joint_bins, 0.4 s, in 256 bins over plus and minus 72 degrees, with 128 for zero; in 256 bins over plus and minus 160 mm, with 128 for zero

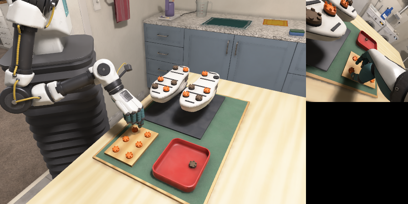R joints -28 14 131 -19 -81 57, 266 -340 919, 0 1 -100, 66 -75 0, 19, tips 15 24 124, 15 71 126, 6 44 74, -10 40 66, -22 39 59. Torso joints 453. Base. Camera 217 -991 1445, 15 82 -56, 98 -21 -4

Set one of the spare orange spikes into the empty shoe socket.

127 125 121 126 136 129 49 128 128 128 128 128 128 128 128 128 128 128 128 128 128 128 128 128 128 128
